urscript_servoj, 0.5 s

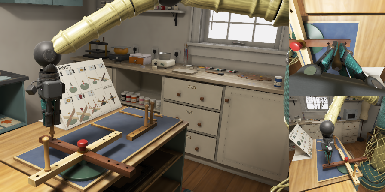R joints 101 3 45 59 -53 -59 -15, 923 63 151, 0 0 -100, 84 -55 0, 8. Torso joints 845. Base. Camera 376 868 525, 25 -93 -28, -96 -27 4
servoj([1.7558, 0.0478, 0.7819, 1.0336, -0.9258, -1.0376, -0.2646])
rq_move(237)
set_torso([0.845])
set_base([0.000, 0.000, 0.0000])

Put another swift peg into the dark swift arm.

servoj([1.7374, 0.0529, 0.7975, 1.0274, -0.9504, -1.0389, -0.2589])
rq_move(255)
set_base([0.000, 0.000, -0.0002])
